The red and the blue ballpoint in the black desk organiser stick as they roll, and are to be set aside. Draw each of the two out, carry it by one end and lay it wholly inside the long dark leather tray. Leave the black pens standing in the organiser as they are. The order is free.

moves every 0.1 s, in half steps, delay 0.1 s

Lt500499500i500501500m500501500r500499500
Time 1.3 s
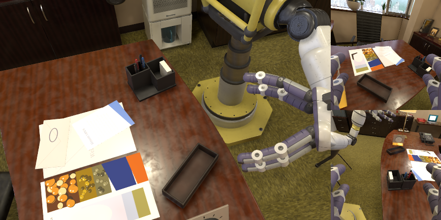C554 R484678537531541414408491462202t529383735i529616735m471616735r471384735e420749645 L551671364407530522518486597202t529617735i529383734m471383734r471617734e668750382

R499500503 L493502510499498498500t500488500i500512500m500512500r500488500
R500500504 L482506523499496498500i500512500m500512500r500488500
R499500507 L468512541498494496500t500490500i500511500m500511500r500489500
R499498507 L457518555498490495500t500494500i500511500m500511500r500489500
R499498512 L447518568497488493500t500495500i500511500m500511500r500489500
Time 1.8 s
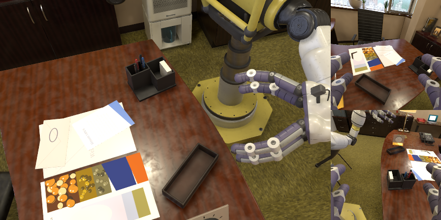C554 R484678539531541414408491462202t529383735i529616735m471616735r471384735e420749646 L544674372407534517513486598179t529603735i529398735m471399735r471601735e670751383

R498498514 L441518577497486493500t500494500i500511500m500511500r500489500
R498498514 L434522582498484490500t500493500i500511500m500511500r500489500
R498498516 L435522584498484490500t500492500i500511500m500511500r500489500
R497498519 L441518579499486492500t500492500i500511500m500511500r500489500
R497498517 L448516570499488494500t500492500i500511500m500511500r500489500
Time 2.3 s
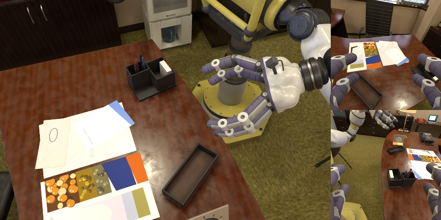C554 R483677543531541414408491462202t529383735i529616735m471616735r471384735e420749649 L527680392410544501495488599149t529591735i529416735m471416735r471584735e677735380

R498498514 L453514561499490494500t500492500i500512500m500512500r500489500
R499498512 L464510547498494496500t500491500i500512500m500512500r500488500
R500498509 L480502529499498498500t500491500i500512500m500512500r500488500e512448497
R499500503 L487504515t500490500i500512500m500512500r500488500e502476499
R499500503 L487502515503502501500t500490500i500512500m500512500r500488500e489492496
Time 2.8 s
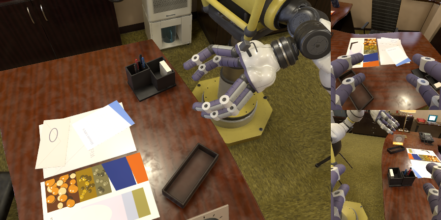C554 R483677545531541414408491462202t529383735i529616735m471616735r471384735e420749651 L520683402413548493486490598117t529577735i529434735m471434735r471566735e684711378

R501498506 L486500517500500500500t500490500i500512500m500512500r500488500e481496491
R500498504 L485504516499498498500t500490500i500512500m500512500r500488500e473496488
R500500504 L487504515499496498500t500489500i500512500m500512500r500488500e467504486
R498500505 L487502515501496497500t500488500i500512500m500512500r500488500e458508484
R498500505 L487504515501496497500t500488500i500512500m500512500r500488500e453514484
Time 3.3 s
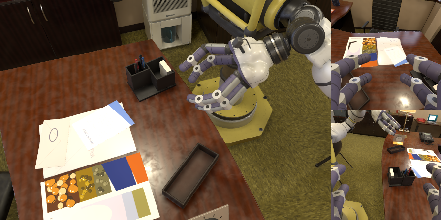C554 R483676547531541414408491462202t529383735i529616735m471616735r471384735e420749652 L516684406414550491483490598082t529560735i529452735m471452735r471548735e676711375

R500498504 L487504515t500488500i500513500m500513500r500487500
R500498504 L487504515499498498500t500487500i500513500m500513500r500487500
R499500507 L481506522500494496500t500487500i500513500m500513500r500487500
R497500512 L471508533501490493500t500487500i500513500m500513500r500487500
R498498514 L466510542500488491500t500487500i500506500m500506500r500494500
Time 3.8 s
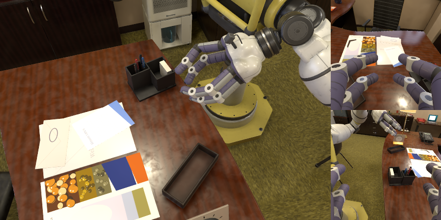C554 R482676549531541414408491462202t529383735i529616735m471616735r471384735e420749654 L511686411416552487478489597042t529540735i529471735m471471735r471529735e658715370

R498496514 L464510542500488489500t500487500i500506500m500506500r500494500
R498498516 L460512547500486489500t500487500
R496498521 L452512555501482488500t500498498i500507498m500507498r500493498
R497498523 L448512561501480487500t500496500i500501500m500501500r500499500
R495498522 L447512561502478484500t500498500
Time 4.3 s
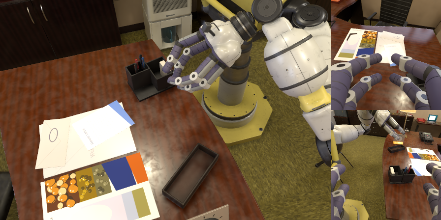C554 R482675554531541414408491462202t529383735i529616735m471616735r471384735e420749657 L500689424424560476463491593021t529526734i529479734m471479734r471521734e618711368

R496498521 L447514562502478484500
R496496521 L447514562502478486500i500499500m500499500r500501500e350440542
R497496519 L449512558505478487500e389422537
R499498518 L451510557505478487500e419396534
R497498519 L451510557506478484500e434382539
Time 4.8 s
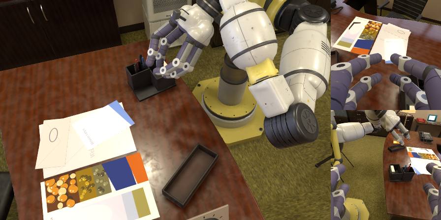C554 R481675559531541414408491462202t529383735i529616735m471616735r471384735e421749661 L487694439439570462443495582020t529523735i529477735m471477735r471523735e582691378

R497496519 L447514561509476485500e429384552
R496498520 L440518567512474483500e422392566
R498496521 L438516572513472485500e425398571
R498500516 L440520571514474487500e439402574
R497498512 L442526566513478490500e456404573
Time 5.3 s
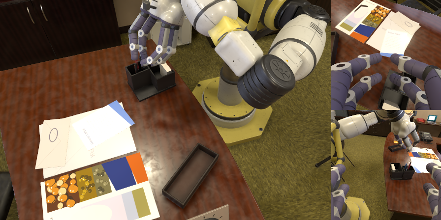C554 R480674564531541414408491462202t529383735i529616735m471616735r471384735e422749664 L472699457462580454422500563020t529523735i529477735m471477735r471523735e561661397

R499498512 L445530562514480492500e468410569
R499498512 L451534557513484494500e476430559
R499498507 L463534543512490497500e486446546
R500498504 L473530532509496500500e497458532
R500498504 L485520520508500503500e507470515
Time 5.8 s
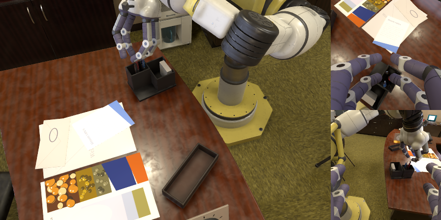C554 R480674567531541414408491462202t529383735i529616735m471616735r471384735e422749666 L461707470476586454413502549020t529523735i529477735m471477735r471523735e553642415

L493510510
R500500500 L498502501505502502500
hold
hold
L501512502t500498499i500502499m500502499r500498499e505496498
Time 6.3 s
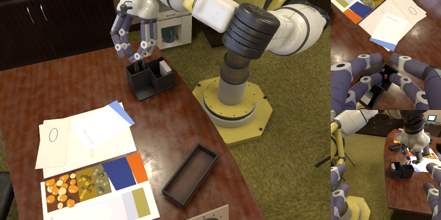C554 R480674567531541414408491462202t529383735i529616735m471616735r471384735e422750666 L460709471476587456413500549020t529523735i529477735m471477735r471523735e554640415

L501524502t500495499i500507498m500507498r500493498e508488503
L500530500t500499499i500502499m500502499r500498499e509484505
L500532500t500497499i500505499m500505499r500495499e505490502
L501530502t500501501i500498501m500498501r500502501
L500526500
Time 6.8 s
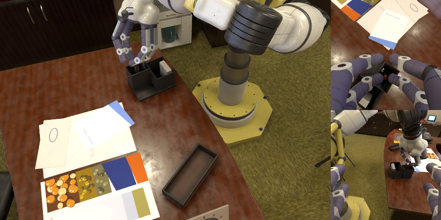C554 R480673567531541414408491462202t529383735i529616735m471616735r471384735e422750666 L460716471475586456413500549012t529519733i529482733m471482733r471518733e554638416

L500516500
hold
hold
hold
hold
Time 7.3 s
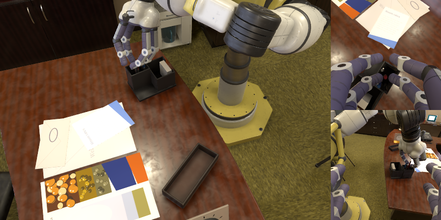C554 R480674567531541414408491462202t529383735i529616735m471616735r471384735e422750666 L460718471475587457413500550015t529521735i529480734m471480734r471520734e554639415

hold
hold
hold
hold
hold
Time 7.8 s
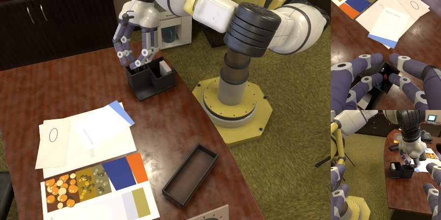C554 R480674567531541414408491462202t529383735i529616735m471616735r471384735e422750666 L460718471475587457413500550015t529521735i529480734m471480734r471520734e554639415

hold
hold
hold
hold
hold
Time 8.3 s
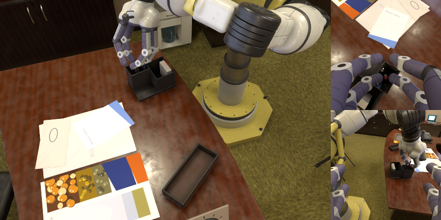C554 R480674567531541414408491462202t529383735i529616735m471616735r471384735e422750666 L460718471475587457413500550015t529521735i529480734m471480734r471520734e554639415

hold
hold
Lt500495500i500504501m500504501r500496501
hold
Lt500495500i500505500m500505500r500495500
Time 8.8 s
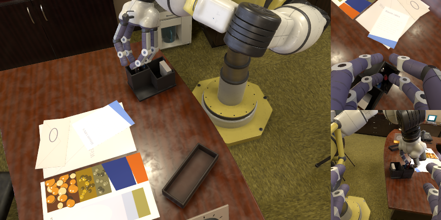C554 R480674567531541414408491462202t529383735i529616735m471616735r471384735e422750666 L460718471475587457413500550009t529517735i529482735m471482735r471518735e554639415

Lt500495500i500506500m500506500r500494500
Lt500495500i500506500m500501500r500499500
Lt500495500i500505500m500501499
L500494500t500499499i500502499m500505498r500495498
L500478500t500497498i500505497m500509497r500490497
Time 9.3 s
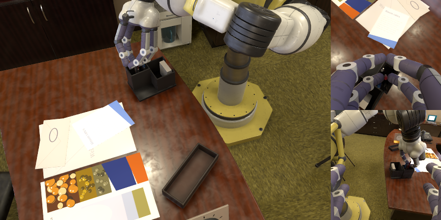C554 R480674567531541414408491462202t529383735i529616735m471616735r471384735e422750666 L460718471475587457413500550000t529511735i529488735m471484735r471517735e554639415

L500454500t500499499i500503498m500507498r500493498
L500432500r500494498
L499416498e518460516
L500406500e534432531
L500404500e535428534
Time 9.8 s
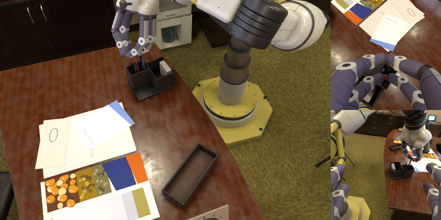C554 R480674567531541414408491462202t529383735i529616735m471616735r471384735e422750666 L460699471476587457413500550000t529512734i529489734m471484735r471516735e559629419

L501410502e525450526
L497428499e519462522
L498448501e525458526
L501466502e524460524
L500486500e514478511
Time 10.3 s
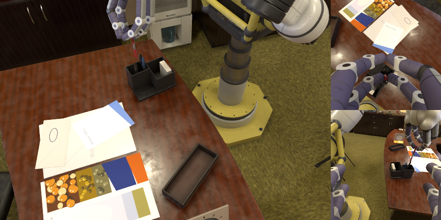C554 R480674567531541414408491462202t529383735i529616735m471616735r471384735e422750666 L460682471476587457413500550000t529512734i529489734m471484735r471516735e566617426

L499498498
hold
hold
L508500483
L517500466504500498500
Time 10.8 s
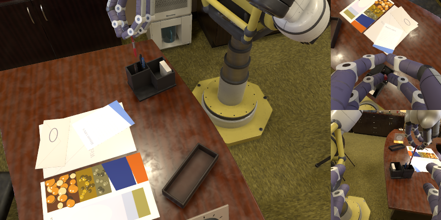C554 R480674567531541414408491462202t529383735i529616735m471616735r471384735e422750666 L461681470475587456413500550000t529512734i529489734m471484735r471516735e567616426

L530500440507502497500
L537500422509502496500
L544502408510500493500
L547504400512500492500e566530428
L548510402512500492500e568532432
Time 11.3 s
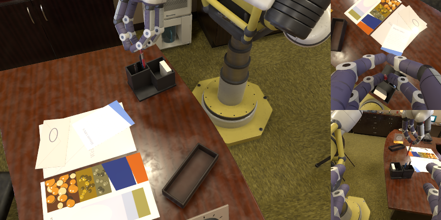C554 R480674567531541414408491462202t529383735i529616735m471616735r471384735e422750666 L471682450478591464414499551000t529512734i529489734m471484735r471516735e581623408

L550514398509500491500e567538435
L548520402509500491500e561540441
L547522404509500491500e559540447
L548526402509500491500e560544449
L547530404509500491500e558544454
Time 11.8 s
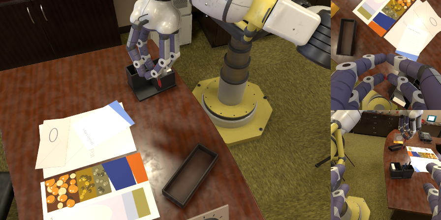C554 R480673567531541414408491462202t529383735i529616735m471616735r471384735e422750666 L485687423483595474415499552000t529512734i529489734m471484735r471516735e600634391

L545534405507498492500e555544457
L545534405508498494500e555544462
L546532407508500494500e553542467
L546536407507500492500e550542471
L546536407507500492500e545542473
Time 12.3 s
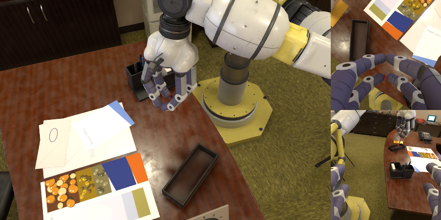C554 R480674567531541414408491462202t529383735i529616735m471616735r471384735e422750666 L497697398489598484415499553000t529512734i529489734m471484735r471516735e616647380

L546536407507500492500e542540477
L544538412507500492500e540534482
L540540418506500493500
L536540424505500496500
L532538435505500496500
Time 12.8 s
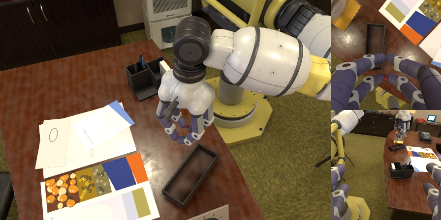C554 R480674567531541414408491462202t529383735i529616735m471616735r471384735e422750666 L509708375494600493415499553000t529512734i529489734m471484735r471516735e627658375

L524534452502500495500
L516524467
L507512486499500498500
hold
hold
